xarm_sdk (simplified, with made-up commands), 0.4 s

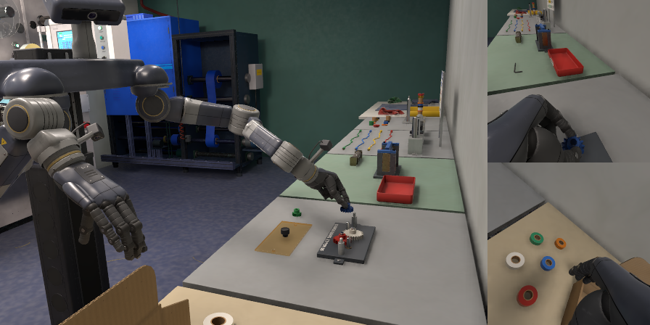R 402 -376 220, 0 0 -100, 100 0 0, 96, tips 15 -12 123, 21 106 124, 4 106 125, -13 107 122, -28 104 102. L 664 304 92, 61 -2 -79, -3 -100 0, 7, tips 15 -29 124, 16 -57 125, 7 -45 63, -10 -42 56, -22 -42 51. Base. Camera 871 -863 493, -40 89 -23, 91 40 -5
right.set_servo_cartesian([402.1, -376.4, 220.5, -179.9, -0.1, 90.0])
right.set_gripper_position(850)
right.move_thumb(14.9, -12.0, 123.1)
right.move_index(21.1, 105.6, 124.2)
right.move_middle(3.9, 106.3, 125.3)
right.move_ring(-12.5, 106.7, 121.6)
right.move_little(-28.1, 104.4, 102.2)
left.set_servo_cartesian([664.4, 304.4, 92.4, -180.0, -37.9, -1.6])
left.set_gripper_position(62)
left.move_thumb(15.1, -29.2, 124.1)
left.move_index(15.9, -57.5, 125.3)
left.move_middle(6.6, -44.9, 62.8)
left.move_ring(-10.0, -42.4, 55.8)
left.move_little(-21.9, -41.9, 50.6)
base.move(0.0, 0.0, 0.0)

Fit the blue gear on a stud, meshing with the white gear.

right.set_servo_cartesian([402.0, -376.6, 220.6, -179.9, -0.1, 90.0])
left.set_servo_cartesian([670.9, 284.2, 72.9, -180.0, -37.9, -0.8])
left.set_gripper_position(0)
left.move_thumb(16.1, -41.5, 121.0)
left.move_index(17.5, -46.9, 121.6)
left.move_middle(6.5, -44.4, 63.0)
left.move_ring(-10.1, -42.8, 55.8)
left.move_little(-21.6, -42.0, 50.5)
base.move(0.0, 0.1, 0.0)
